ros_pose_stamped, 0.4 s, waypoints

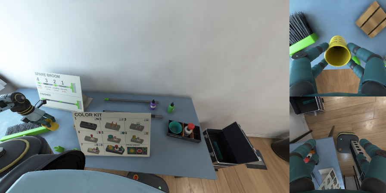R 218 -471 1195, 0 0 -100, -100 -6 0, 88, tips 19 -52 131, 19 52 131, -19 52 131, -19 -52 131. L 206 693 939, 0 0 -100, 17 -99 0, 35, tips 19 26 130, 19 -25 130, -19 -25 130, -19 25 130. Base. Head 18 48. Camera 125 25 1499, 64 21 -74, 31 -95 0
right_pose: {position: {x: 0.2184, y: -0.4706, z: 1.1946}, orientation: {x: -0.729, y: 0.684, z: 0.000, w: 0.002}}
right_gripper: {position: 0.0880}
right_thumb: {thumb_x: 0.0190, thumb_y: -0.0522, thumb_z: 0.1313}
right_index: {index_x: 0.0186, index_y: 0.0520, index_z: 0.1313}
right_middle: {middle_x: -0.0186, middle_y: 0.0518, middle_z: 0.1315}
right_ring: {ring_x: -0.0186, ring_y: -0.0521, ring_z: 0.1312}
left_pose: {position: {x: 0.2059, y: 0.6926, z: 0.9387}, orientation: {x: -0.996, y: -0.086, z: -0.001, w: 0.002}}
left_gripper: {position: 0.0350}
left_thumb: {thumb_x: 0.0187, thumb_y: 0.0258, thumb_z: 0.1300}
left_index: {index_x: 0.0186, index_y: -0.0254, index_z: 0.1305}
left_middle: {middle_x: -0.0186, middle_y: -0.0253, middle_z: 0.1304}
left_ring: {ring_x: -0.0186, ring_y: 0.0253, ring_z: 0.1302}
base: {forward: 0.0000, left: 0.0000, turn_left: 0.000}
head: {pan: 0.312, tilt: 0.839}

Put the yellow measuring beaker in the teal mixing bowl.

right_pose: {position: {x: 0.2189, y: -0.4702, z: 1.1948}, orientation: {x: -0.729, y: 0.684, z: 0.000, w: 0.002}}
right_gripper: {position: 0.0884}
right_thumb: {thumb_x: 0.0190, thumb_y: -0.0521, thumb_z: 0.1313}
right_index: {index_x: 0.0186, index_y: 0.0515, index_z: 0.1312}
right_middle: {middle_x: -0.0186, middle_y: 0.0514, middle_z: 0.1314}
right_ring: {ring_x: -0.0186, ring_y: -0.0526, ring_z: 0.1311}
left_pose: {position: {x: 0.2063, y: 0.6926, z: 0.9406}, orientation: {x: -0.996, y: -0.086, z: -0.001, w: 0.000}}
left_gripper: {position: 0.0201}
left_thumb: {thumb_x: 0.0185, thumb_y: 0.0176, thumb_z: 0.1280}
left_index: {index_x: 0.0186, index_y: -0.0120, index_z: 0.1268}
left_middle: {middle_x: -0.0186, middle_y: -0.0120, middle_z: 0.1267}
left_ring: {ring_x: -0.0186, ring_y: 0.0119, ring_z: 0.1265}
base: {forward: 0.0001, left: 0.0000, turn_left: -0.002}
